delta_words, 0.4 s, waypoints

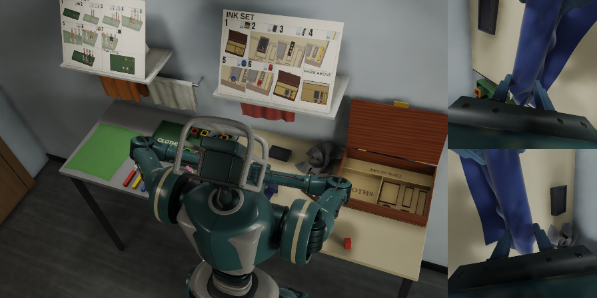R -43 1446 1081, 20 85 48, 34 -52 78, 44. L -161 1447 1132, 21 85 49, -34 53 -78, 44. Base. Camera 1512, -11 75 65, 99 15 0

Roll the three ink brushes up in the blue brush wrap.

R right 0 tipaway 0 close 3 L near 1 tipaway 0 close 4 B500500500
